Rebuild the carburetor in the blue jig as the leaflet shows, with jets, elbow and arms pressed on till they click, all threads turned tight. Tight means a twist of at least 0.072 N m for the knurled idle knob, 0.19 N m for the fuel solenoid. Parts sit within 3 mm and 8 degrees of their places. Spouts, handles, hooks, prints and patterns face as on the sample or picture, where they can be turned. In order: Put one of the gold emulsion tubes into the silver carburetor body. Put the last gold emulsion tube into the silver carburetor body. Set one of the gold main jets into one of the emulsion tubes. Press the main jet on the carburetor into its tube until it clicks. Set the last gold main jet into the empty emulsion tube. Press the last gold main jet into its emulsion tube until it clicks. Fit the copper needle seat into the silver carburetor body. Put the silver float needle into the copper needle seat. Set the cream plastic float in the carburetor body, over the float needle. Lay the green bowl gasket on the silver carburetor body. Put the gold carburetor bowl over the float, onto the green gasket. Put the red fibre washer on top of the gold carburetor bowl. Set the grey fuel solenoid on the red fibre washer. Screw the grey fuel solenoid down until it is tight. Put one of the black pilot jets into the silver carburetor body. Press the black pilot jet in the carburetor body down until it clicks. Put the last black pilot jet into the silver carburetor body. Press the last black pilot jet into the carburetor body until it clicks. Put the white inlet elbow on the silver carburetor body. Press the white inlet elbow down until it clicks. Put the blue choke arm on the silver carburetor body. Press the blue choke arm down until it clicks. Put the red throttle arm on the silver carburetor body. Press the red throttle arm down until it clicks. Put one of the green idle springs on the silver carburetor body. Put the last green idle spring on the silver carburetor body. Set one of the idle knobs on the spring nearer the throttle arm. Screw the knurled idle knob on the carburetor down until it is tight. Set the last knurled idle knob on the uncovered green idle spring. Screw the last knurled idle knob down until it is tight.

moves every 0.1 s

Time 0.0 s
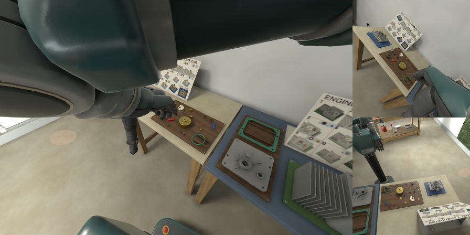C545 R485553295500600499536501593096t515488623i521606624m504606625r487607622l472604602e558494274 E521545

R499500499
B501502499
B502506498
B504513496
B506520494
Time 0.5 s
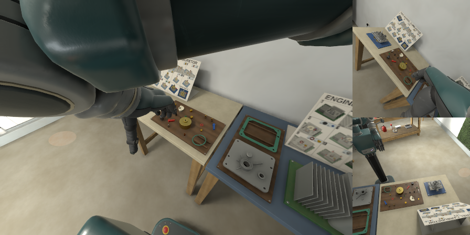C545 R485553295500600499536501593096t515488623i521606624m504606625r487607622l472604602e558494274 E521545

B508527492
B510533490
B511538488
B513543486
B515548485
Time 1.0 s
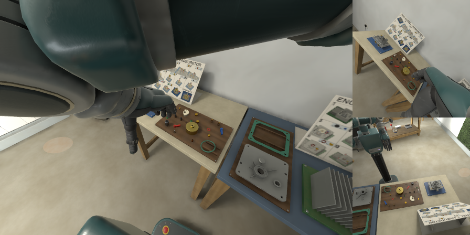C545 R485553295500600499536501593096t515488623i521606624m504606625r487607622l472604602e559494274 E521545

B516552484
B517556483
B519559482
B520562480
B520564480
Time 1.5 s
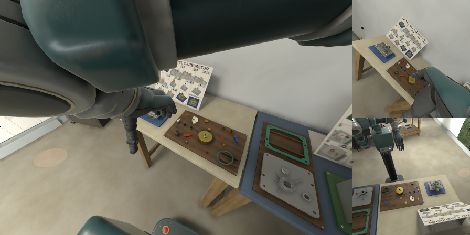C545 R485553295500600499536501593096t515488623i521606624m504606625r487607622l472604602e560494273 E521545

B520566479
B520566479
B521566479
B521566480
B520565480
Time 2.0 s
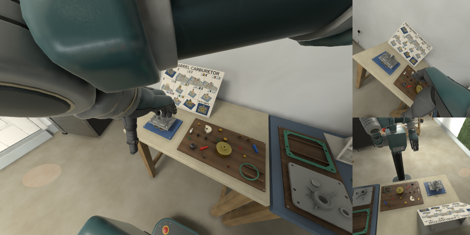C545 R485553295500600499536501593096t515488623i521606624m504606625r487607622l472604602e560494273 E521545

B519562480
B519560481
B518557482
B517553483
B515549485
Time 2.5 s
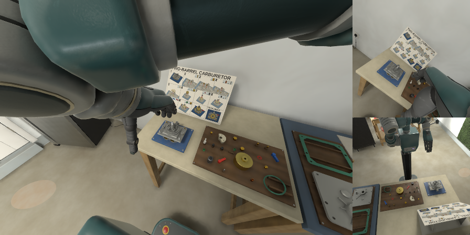C545 R485553295500600499536501593096t515488623i521606624m504606625r487607622l472604602e560494273 E521545

B514544486
B512539488
B510534489
B508528491
B506521493
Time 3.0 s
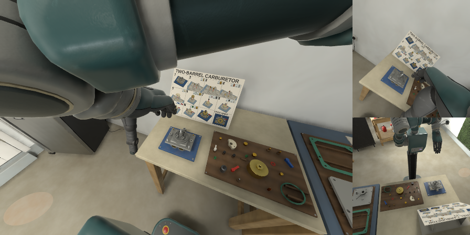C545 R485553295500600499536501593096t515488623i521606624m504606625r487607622l472604602e559494273 E521545

B504515496
B502509498
hold
hold
hold
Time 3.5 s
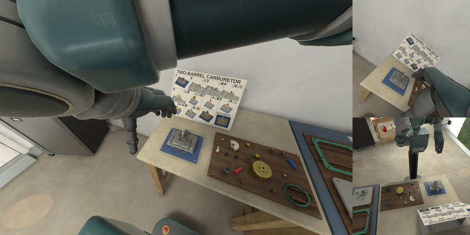C545 R485553295500600499536501593096t515488623i521606624m504606625r487607622l472604602e558494274 E521545

hold
hold
hold
hold
hold
E495501
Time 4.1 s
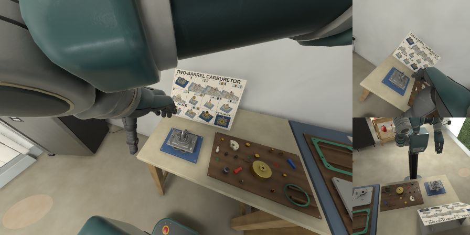C545 R485553295500600499536501593096t515488623i521606624m504606625r487607622l472604602e558494274 E521545

E474506
E443513
E413520
E398523
E404522
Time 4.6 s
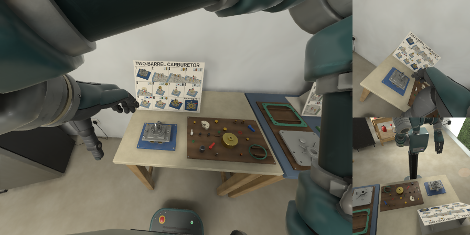C550 R463552286501600499501501600096t515488623i521606624m504606625r487607622l472604602e538493293 E501550

E430516
hold
hold
hold
hold
hold
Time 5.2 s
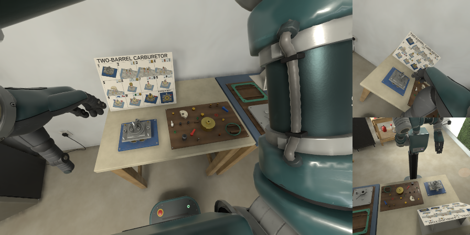C552 R454551279501600499482501598096t515488623i521606624m504606625r487607622l472604602e526492299 E490552

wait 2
Rm500498500
Ri498500500m500481499r500489501l500498501
Ri496500500m500456485r500458494l502476507
Ri495500500m502445462r502437467l506446496
Rm502459456r503450448l507439468
Ri498500500m502483469l505462455
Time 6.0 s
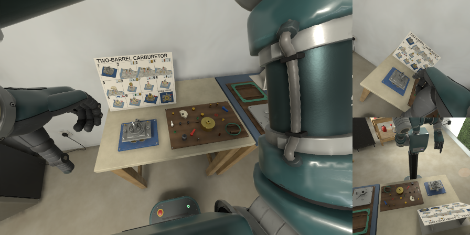C552 R453551279501600499482501598073t515488623i516605624m505547591r489543590l477549597e526492299 E490552

Rl501489465
Rm500499494l500500486
Ri500499500m500500496r500501495l500501494
R499502499t500506501i500494501
R500505499t500511501i500489501e501497497
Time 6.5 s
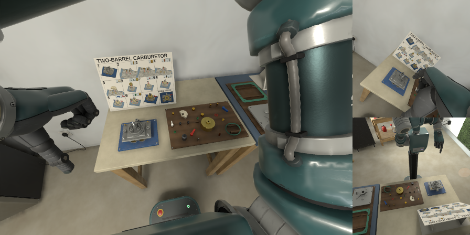C552 R453551279501600499482501598069t515489623i516603624m506544575r490540567l478539561e526492299 E490552

R500505499t500512501i500486501r500500499e502495495
Rt500513500i500486500
Rt500513500i500487500
Rt500513500i500487500
Rt500513500i500488500
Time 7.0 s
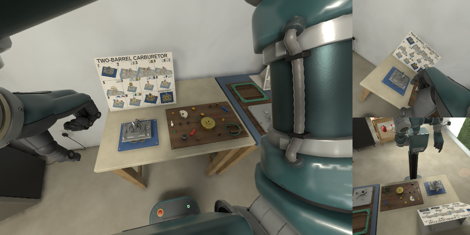C552 R454552279501600499482501598040t515508624i516583625m506544575r490540566l478539560e527491298 E490552

Rt500511500i500488500
R499500498t500509500i500488500
R499500497t500509500i500489500
Rt500509500i500495500
Rt500510500i500495500
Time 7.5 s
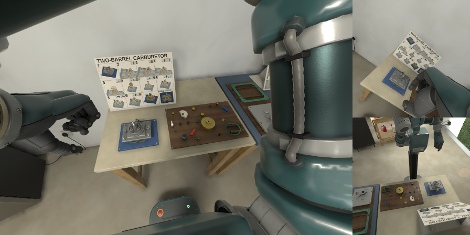C552 R453552279501600499482501598015t515524624i516565625m506544575r490540566l478539560e526490298 E490552

Rt501514496i502484495m500500498r500500498l500500498
Rt500501500i500498500m500500499r500499500l501500500
Rt500503499i500497499r500499500
R500499500499499500500t502520492i503483492m500500498r500500498l500501499
R500497502498498501500t499499501i499504501m500500501r500501500l500501500
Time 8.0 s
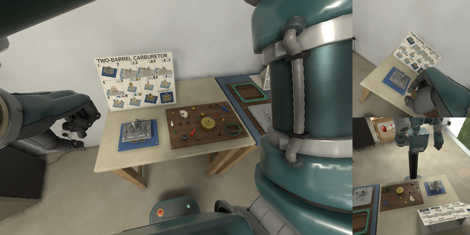C552 R453552279501600499482501598001t515534623i516556624m506544573r490540566l479539560e527491298 E490552

R500496506496496502500t500504499i500497499m500499500r500501500l500500499
R500495511493494502500t499492503i497510503m500500502r500500501l500500501
R501493516491492503500i499507502r500500501
R502492521491491505500l500500501
R505492527491489507500
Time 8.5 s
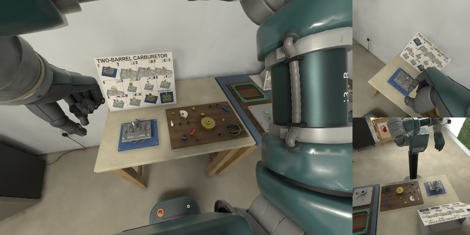C552 R454549285496599485470513594004t515533624i516560625m506544575r490540566l479539560e537498307 E490552

R508493534491488508500
R513496542491488509500
R518501549493489510500e547550521
R524507554495490511500e549554515
R530514558498491511500e552557508
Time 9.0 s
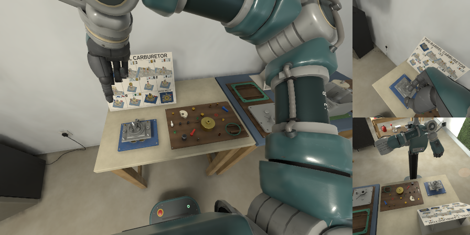C552 R461548308484594469448519583005t515532625i516561625m506544575r490540566l479539560e560522318 E490552

R538520562501493511500
R546529562503495509500
R554537560506497507500
R561543555508498504500e550548475
R567547549509499501500
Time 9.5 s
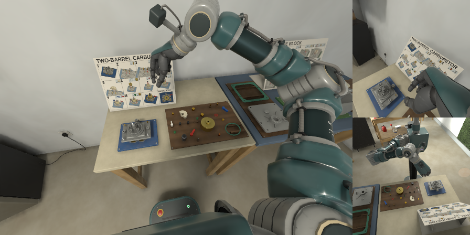C552 R486565341473592473439505579005t515532625i516561625m506544575r490540566l479539560e588549311 E490552

R570550542510500498500
R573549534511501495500
R573547525510501492500e534519461
R571544517509501490500e529515462
R566539510508500489500
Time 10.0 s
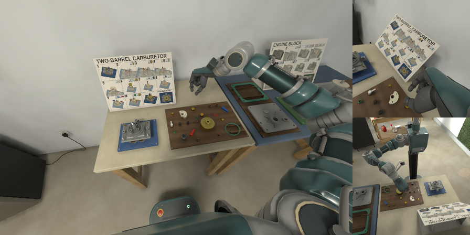C552 R521589359480597488439497579005t515532625i516561625m506544575r490540566l479539560e608562291 E490552

R560532505508499489500
R551525502506499490500
R541519500504500491500
R530514499503500493500
R519508498502499495500
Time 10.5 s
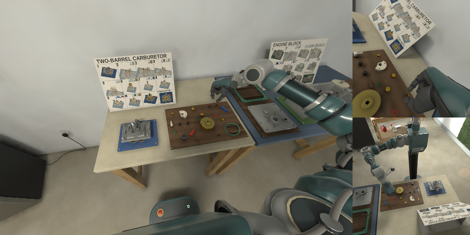C552 R552605362498600499438499578005t515532625i516561625m506544575r490540566l479539560e616561278 E490552

R508503498
hold
hold
hold
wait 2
R498498499
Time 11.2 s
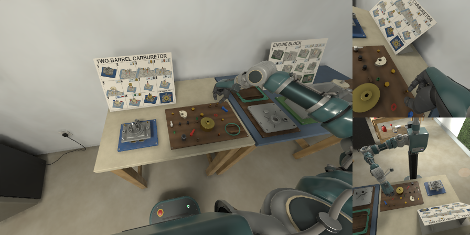C552 R554606362500600500437500578005t515532625i516561625m506544575r490540566l479539560e617560277 E490552

hold
hold
R500500500
R502503504
R505508509
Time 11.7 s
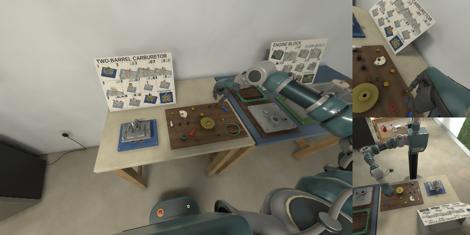C552 R555607363500600500437500578005t515532625i516561625m506544575r490540566l479539560e617561277 E490552

R508514515502500498500
R511518520503500496500
R511521521505499494500
R511521521506499493500
R511522520506499493500
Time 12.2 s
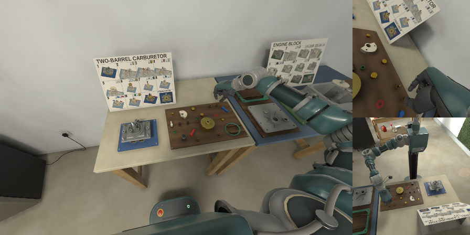C552 R561617375508599507436500577005t515532625i516561625m506544575r490540566l479539560e614565282 E490552

R510522519506499493500
R506519513505499494500
R503513507504499495500
R501508502503499497500
R500503500
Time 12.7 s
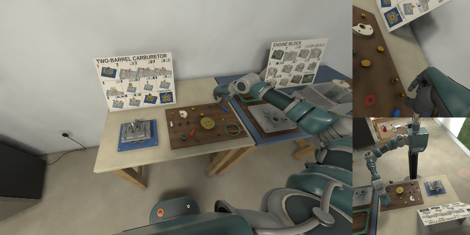C552 R564625380516598514435500576005t515532625i516561625m506544575r490540566l479539560e611568285 E490552

hold
hold
hold
R499506499
R499512499
R499513499
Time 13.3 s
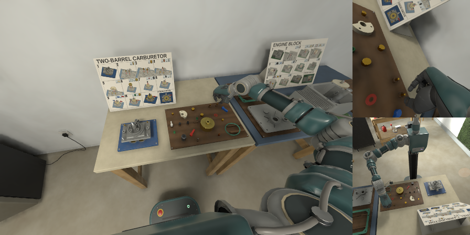C552 R564628381516598514435500576005t515532625i516561625m506544575r490540566l479539560e611569285 E490552

R499510499
R499507498
hold
R499500499
hold
hold
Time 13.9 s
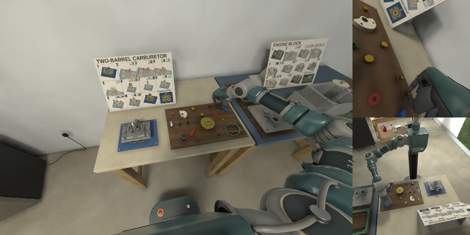C552 R564632380516598514435500576005t515532625i516561625m506544575r490540566l479539560e611570285 E490552

hold
Rt500506500i500496500
hold
Ri500495500
Rt501504499i501496499m500500499r500500499l500500499
Rt501508498i501493498m500500497r500500497l500500497
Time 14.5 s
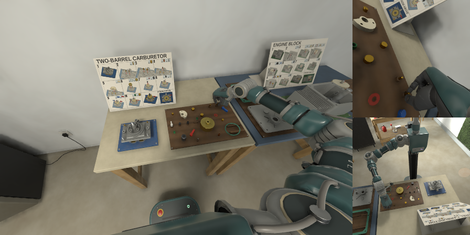C552 R564632380516598514435500576000t515538624i516556625m506544574r490540566l478539559e611570285 E490552

Rl501500497
Rm500500497r500500497
Ri501494498m500500497r500500497l501501498
Rm500500497l500500498
Rm500500497r500500497l500500498
Rt500506498m500500497l500500498
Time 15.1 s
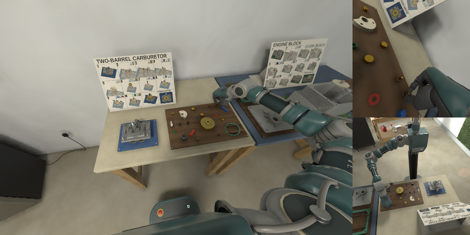C552 R564632380516598514435500576000t515539624i516556625m506544568r491540560l479540555e611570285 E490552

Rm500500497r499501498
Rl500501499
R498498499l500501499
R498495499
R499491499t501506498m500500499r500501499
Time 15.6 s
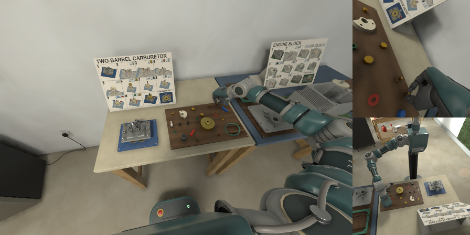C552 R564631381516598514435500576000t514539624i516556625m506544566r490541559l478541553e611570285 E490552

R499488498t502504499i501496499
R494484495m500500501r500501500l501500501
R484480491r500500501
R471479485t500504499i500496499m500500502r500500502
R458483479l500499501
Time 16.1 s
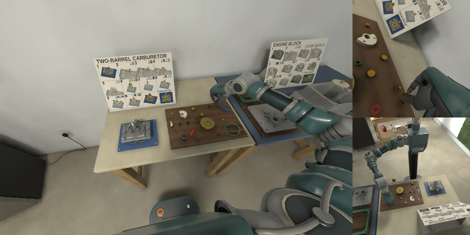C552 R555622376516598514435500576000t515538624i516556626m506544567r490542560l479541554e611568285 E490552

R451487475
R449488474500499500500
R449488475500498500500t501503499i500497499m500500501
R449488475500498500500i500498499r500499501l501500501
R449489474500497500500t501502499m500499502
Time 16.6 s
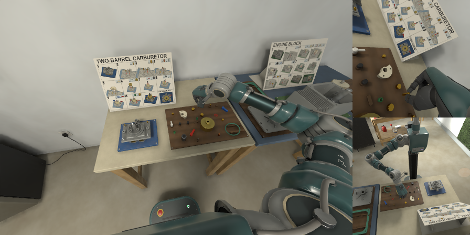C552 R529615363516598515433499574000t515538624i516556625m506544568r490541561l479540555e607571291 E490552

R449489474500497501500r500499502l501500502
R450488474500497501500t501505499i501495499r500500501l500500501e479505522
R450488474500497500500t501507498i501494498m500500499r500501499l500500499e477504524
R449488474500497500500m500500497r500501497l500500498
R449489474500497500500i501494498
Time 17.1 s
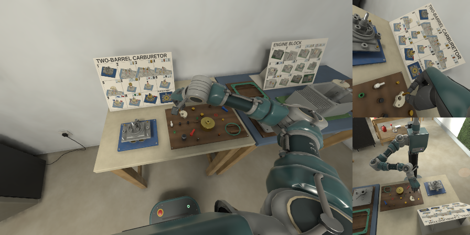C552 R502609349514598516429498570000t515539624i516556625m506543568r490542560l479540555e594575303 E490552

R449488474500497500500t501505499i501495499m500501498l500501498
R450488474500497500500t501504499i501496499l500501499
R450488474500497500500
R450489473500497501500m500500501r500500501l501500501e454501521
R449489473501497501500e451496520
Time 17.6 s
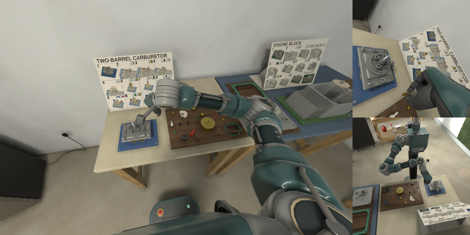C552 R479603337513598517426498567000t515539625i517556626m506544567r490542559l478541554e571577316 E490552

R450489474501497500500t500504499i500497499m500499502e448496517
R450488474500497500500t501503499r500500501l500499501e446497513
R450488474i500498499m500500502r500499502l500499502e446494510
R454493476500499501500t501502499m500500502e450496505
R463502480t500502499
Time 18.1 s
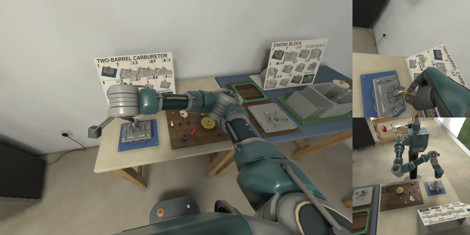C552 R451598323511598518423497564000t516538624i516556625m506544570r490541562l479540556e543574323 E490552

R476510487t500504499i500495499
R489513494m500500499
R497511498r500501499l500500499
R500506500t501505499
R500502500
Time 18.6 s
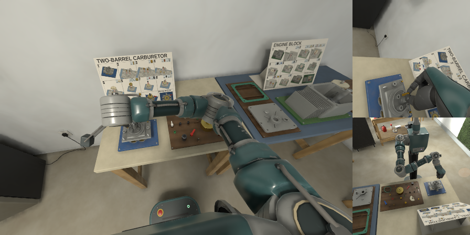C552 R447603321511598518423497564000t515538625i516556626m506544569r490541561l478540555e536577322 E490552

hold
Rt501504499i501497499
Rt500503499
Ri500498499m500500501r500499501l501500501
Rt500502499
R499500499501500499500r500499502
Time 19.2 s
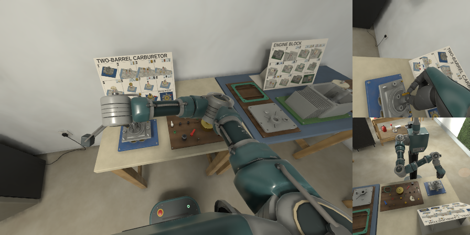C552 R447603321511598518423497564000t515538625i516556626m506544570r490541562l479540556e537578322 E490552

Rm500500501l500500501
Rt501504499i501496499
Rt501505499m500500499r499501499l500500499
hold
R500501499m500500498r500501498
